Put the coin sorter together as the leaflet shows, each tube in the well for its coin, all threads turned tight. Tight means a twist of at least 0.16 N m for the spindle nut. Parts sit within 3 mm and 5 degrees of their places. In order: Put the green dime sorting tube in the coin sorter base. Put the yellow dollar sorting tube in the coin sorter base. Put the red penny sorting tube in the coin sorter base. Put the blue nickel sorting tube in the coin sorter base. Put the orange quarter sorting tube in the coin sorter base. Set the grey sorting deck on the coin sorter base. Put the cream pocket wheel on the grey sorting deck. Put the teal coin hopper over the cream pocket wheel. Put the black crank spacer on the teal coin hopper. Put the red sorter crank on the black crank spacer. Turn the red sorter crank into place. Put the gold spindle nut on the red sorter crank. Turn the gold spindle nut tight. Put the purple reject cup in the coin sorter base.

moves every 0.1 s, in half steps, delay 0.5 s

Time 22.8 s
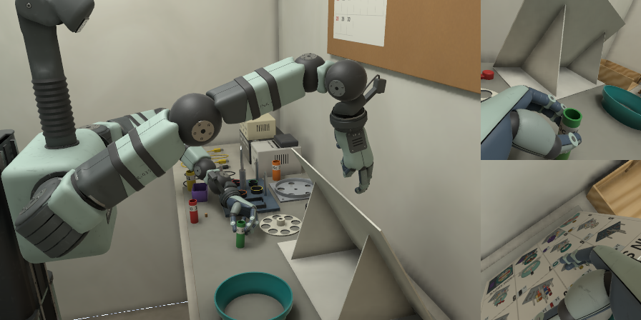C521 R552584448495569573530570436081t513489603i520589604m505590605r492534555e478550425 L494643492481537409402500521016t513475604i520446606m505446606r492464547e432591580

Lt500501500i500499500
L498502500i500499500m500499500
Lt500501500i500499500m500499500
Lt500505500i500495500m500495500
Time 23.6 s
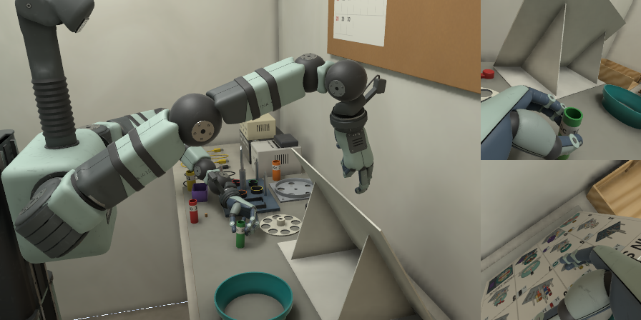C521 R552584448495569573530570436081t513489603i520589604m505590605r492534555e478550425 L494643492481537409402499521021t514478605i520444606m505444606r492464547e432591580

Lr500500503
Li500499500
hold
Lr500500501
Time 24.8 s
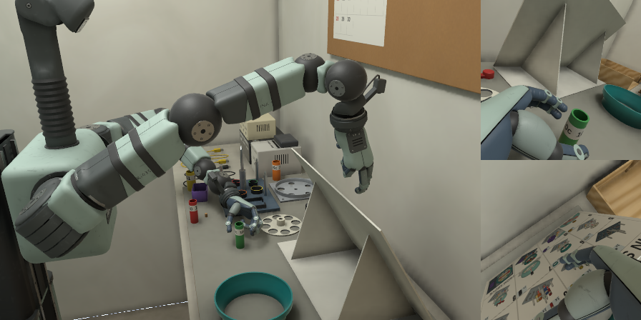C521 R552584448495569573530570436081t513489603i520589604m505590605r492534555e478550425 L494643492481537409402499521048t513491605i520430605m505430605r492466556e432591580

L497482493533508487500
L497486495534508490500
L497486495534506490500
L497486495533506487500
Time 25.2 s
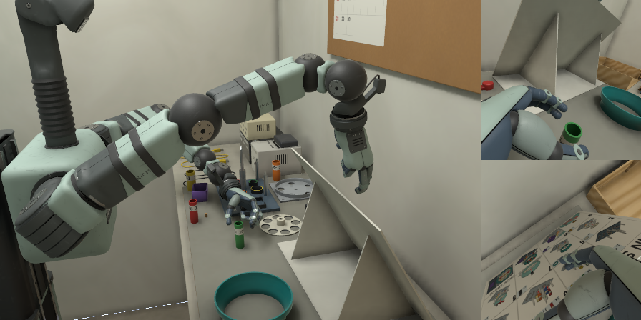C521 R552584448495569573530570436081t513489603i520589604m505590605r492534555e478550425 L494636492481548414403501523048t513491605i520430605m505430605r492466556e430585581

L497488493533506487500
L497490493535506488500
L497490493535508488500
L497490493532508489500
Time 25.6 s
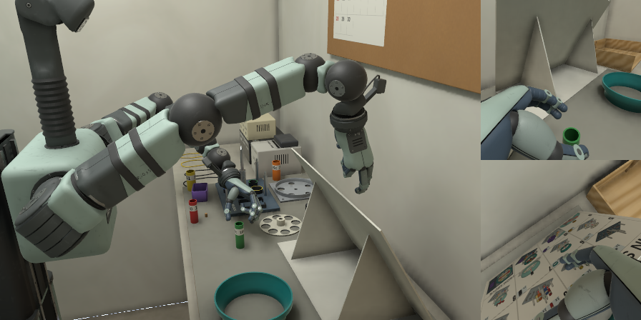C521 R552585448495569573530570436081t513489603i520589604m505590605r492534555e478550425 L494634492482569430404503528048t513491605i520430605m505430605r492466556e432576579

L497490493532506489500
L495490493533506487500
L495490493533506487500
L495490493535506488500
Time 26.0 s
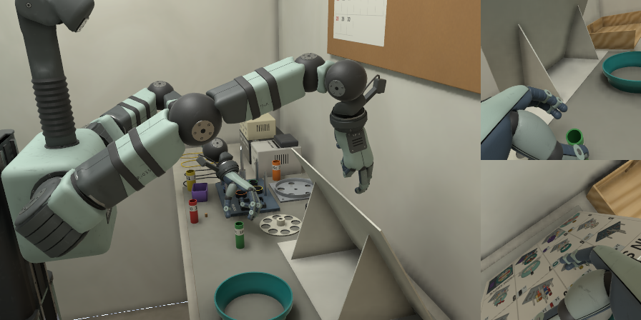C521 R552584448495569573530570436081t513489603i520589604m505590605r492534555e478550425 L494631492486588454406504535048t513491605i520430605m505430605r492466556e435566574

L497492493535508488500
L497498493530506489500
L497510495524504492500
L496514497517504495500
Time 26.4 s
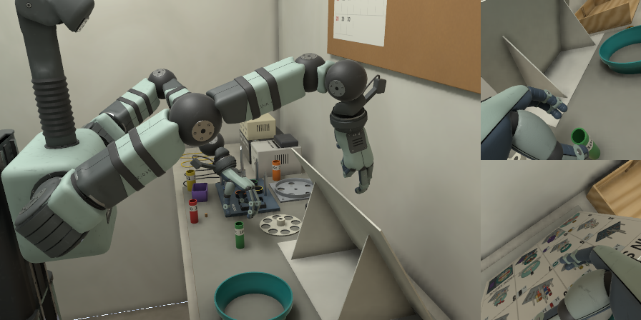C521 R552584448495569573530570436081t513489603i520589604m505590605r492534555e478550425 L494630491492596474408503540048t513491605i520430605m505430605r492466556e439556567

hold
hold
hold
L498514498t500496500i500504500m500503500
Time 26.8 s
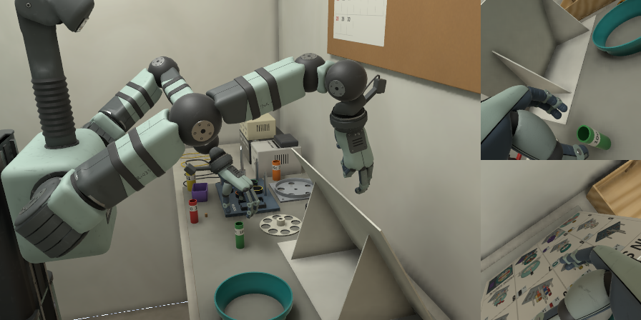C521 R552584448495569573530570436081t513489603i520589604m505590605r492534555e478550425 L494630491499600496410501544048t513491605i520430605m505430605r492466556e443547557

L499526496t500493500i500507500m500507500
L498532498t500490500i500510500m500510500e518524501
L498532498t500489500i500511500m500511500
L498530500t500489500i500511500m500511500
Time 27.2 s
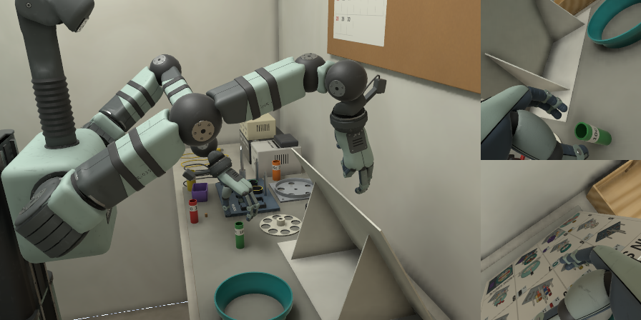C521 R552584448495569573530570436081t513489603i520589604m505590605r492534555e478550425 L493631491500600500411500545048t513491605i520430605m505430605r492466556e444547555

L498528500t500490500i500511500m500511500
L498518500t500498499i500502499m500502499
Lt501492497i499503498m500502498r500500498
Lt502485495i499505498m500503498
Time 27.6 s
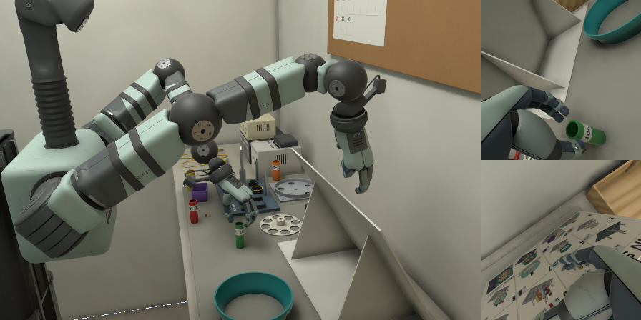C521 R553585448495569573530570436081t513489603i520589604m505590605r492534555e478550425 L494637490500600500411500545028t513481605i520440605m505440605r492466556e447551555

Lt502484495i499506498m499505498r500500497
Li499508498m499506498
Li499509498r500500498
Lr500500498
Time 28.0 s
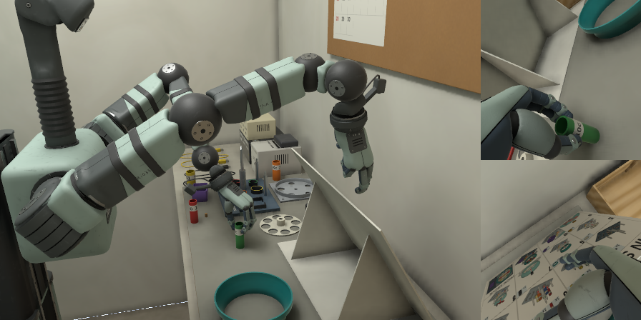C521 R552584448495569573530570436081t513489603i520589604m505590605r492534555e478550425 L494641490500600500411500545017t513477604i520446605m505447604r492466555e449553555

L498496500r500500498
L498474500
L498446500i498509497r500500498
L497428504
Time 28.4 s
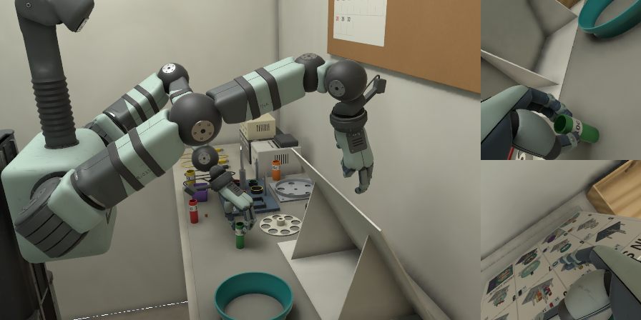C521 R552584448495569573530570436081t513489603i520589604m505590605r492534555e478550425 L494641490500600500411500545015t513474604i520446605m505447604r492466552e449553555

L500426512
L512436539500502500500r500499498
L523450565500506500500e453508551
L528468584500508500500e456524557
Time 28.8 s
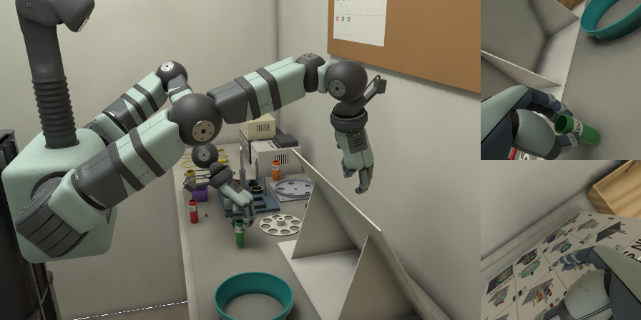C521 R553585448495569573530570436081t513489603i520589604m505590605r492534555e478550425 L494635491500600500411500545015t513475604i520446605m505448604r492466550e446549555

L530480595502508500500e459528552
L532484595502508500500r500499499
L534486595500508500500
L532486597500508498500
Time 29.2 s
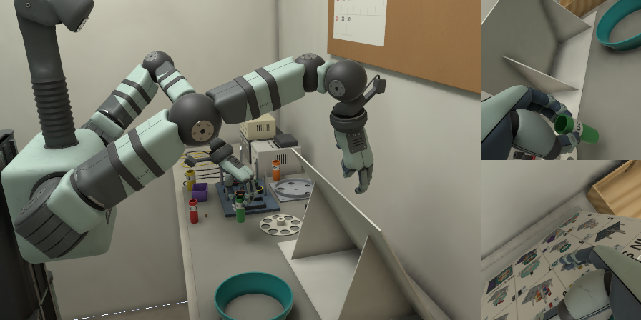C521 R552584448495569573530570436081t513489603i520589604m505590605r492534555e478550425 L497620501500600500412500548015t513475604i520446605m505448604r492465548e436546561

L530486597502508498500
L528486598502508500500
L521484599500506500500
L513482600500506500500
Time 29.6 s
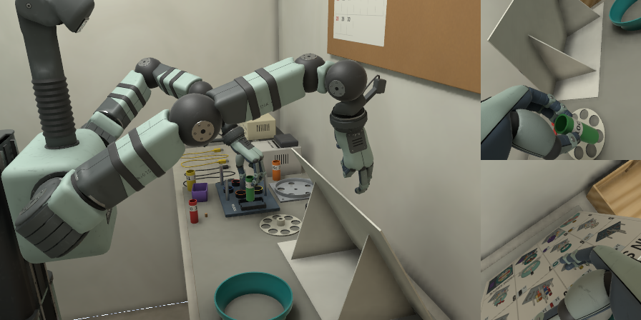C521 R552584448495569573530570436081t513489603i520589604m505590605r492534555e478550425 L503617519499600500415500552015t513475604i520446605m505448604r492464547e428551571

L503480600502508500500
L495480601502508500500
L487478599502508500500
L481480596500508500500
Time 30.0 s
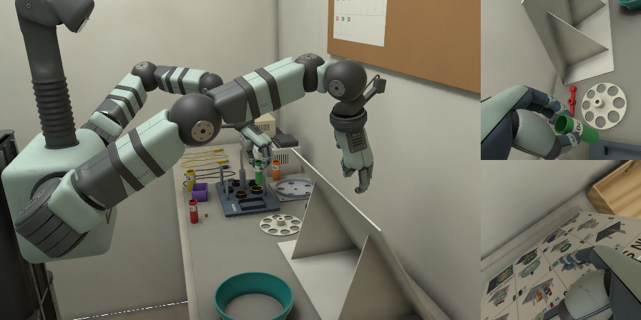C521 R553584448495569573530570436081t513489603i520589604m505590605r492534555e478550425 L510614544500600499418500558015t513475604i520446605m505448604r492464547e424554574

L478484592500508500500
L478504579502506500500
L483524564502506500500
L489540539
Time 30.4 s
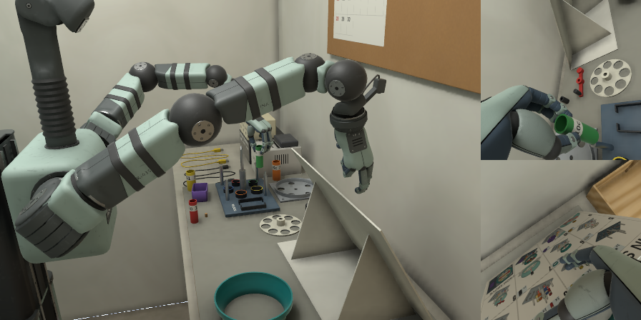C521 R552584448495569573530570436081t513489603i520589604m505590605r492534555e478550425 L509609566500600500422500563015t513475604i520446605m505448604r492464547e423553575

L495548517
L497546506
L496544499e502528513
L498542498
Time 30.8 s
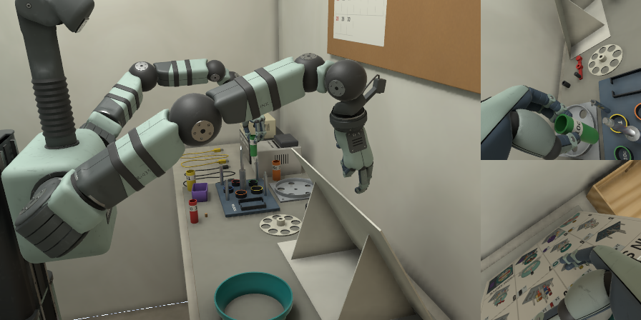C521 R552584448495569573530570436081t513489603i520589604m505590605r492534555e478550425 L505610581500600500425500566015t513475604i520446605m505448604r492464547e423554575

L498544498
L498542498
L498540498t501486496i499510497m501504499r500499500
L498524498
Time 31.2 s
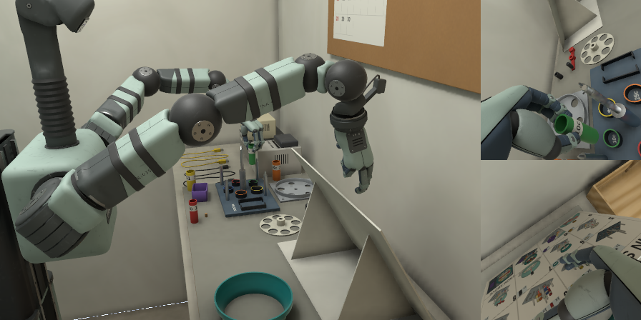C521 R552584448495569573530570436081t513489603i520589604m505590605r492534555e478550425 L504620583500600500425500567015t513475604i520446605m505448604r492464547e424559577

hold
hold
hold
hold
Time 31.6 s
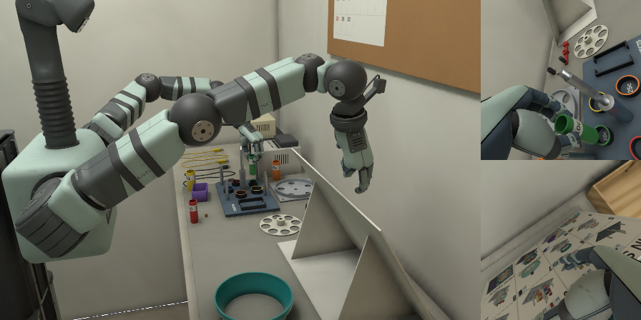C521 R552584448495569573530570436081t513489603i520589604m505590605r492534555e478550425 L504630584500600500425499566015t513475604i520446605m505447604r492464546e424564579

hold
hold
L499498496
hold
hold
